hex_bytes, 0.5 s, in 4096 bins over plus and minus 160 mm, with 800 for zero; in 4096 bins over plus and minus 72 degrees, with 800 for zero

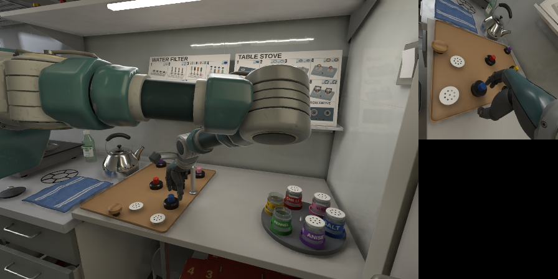R -115 364 636, 0 100 0, -50 0 86, 58, tips 15 10 124, 24 83 126, 6 84 126, -10 40 66, -21 39 60. Base. Camera 1303, 0 27 96, 100 0 0

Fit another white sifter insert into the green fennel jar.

C7EB1E91180380567E64B800800800800800800800800800800800800800800800800800800
